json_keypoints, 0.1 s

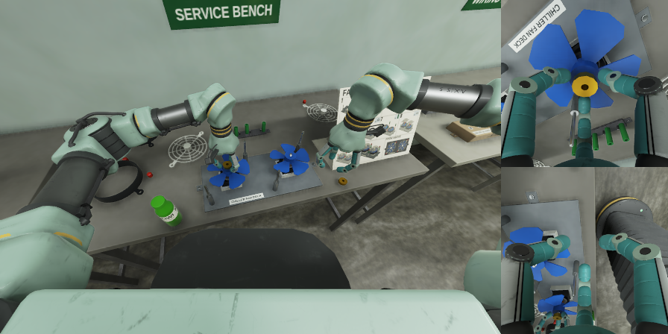R 442 -260 175, 0 0 -100, -94 35 0, 43, tips 0 -29 146, 26 15 146, -26 15 146. L 483 83 117, -1 0 -100, -18 98 0, 40, tips 0 28 146, 24 -14 146, -24 -14 147. Base. Head 0 52. Camera 102 -1 585, 62 0 -79, 0 -100 0
{"right": {"points": [441.8, -260.4, 294.9, 471.4, -270.7, 174.9, 412.3, -248.9, 174.9], "thumb": [0.0, -29.1, 146.4], "index": [25.5, 14.8, 146.4], "middle": [-25.8, 15.0, 146.4]}, "left": {"points": [483.8, 82.8, 236.8, 477.4, 112.1, 116.8, 488.3, 53.1, 116.8], "thumb": [0.0, 28.0, 146.4], "index": [24.1, -14.1, 146.2], "middle": [-24.2, -14.0, 146.5]}, "base": [0.0, 0.0, 0.000], "head": [0.001, 0.902]}

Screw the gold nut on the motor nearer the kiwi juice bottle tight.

{"right": {"points": [441.9, -260.5, 295.0, 471.4, -270.8, 174.9, 412.3, -249.0, 175.0], "thumb": [0.0, -29.6, 146.0], "index": [25.7, 15.0, 146.3], "middle": [-25.8, 15.2, 147.0]}, "left": {"points": [483.3, 82.7, 236.6, 464.1, 102.0, 116.7, 500.6, 63.1, 116.4], "thumb": [0.0, 24.0, 146.4], "index": [21.1, -12.1, 146.2], "middle": [-20.7, -12.0, 146.5]}}
